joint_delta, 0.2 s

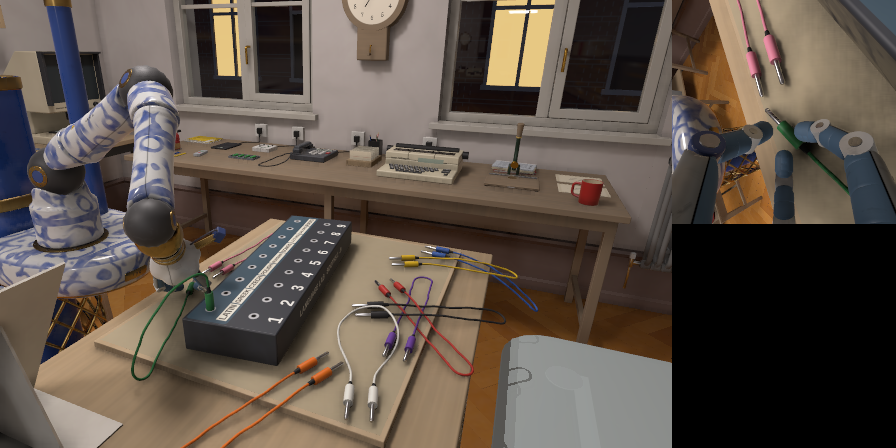R joints -15 53 -46 94 51 95 6, 451 -3 43, -37 55 -75, 42 -62 -66, 25, tips 0 -20 147, 17 10 146, -18 10 147. Torso joints 507. Base. Camera 1095 -556 478, -45 82 -36, 87 49 1

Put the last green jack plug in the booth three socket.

R496502505512503489496501t500499500i501501500m500500500
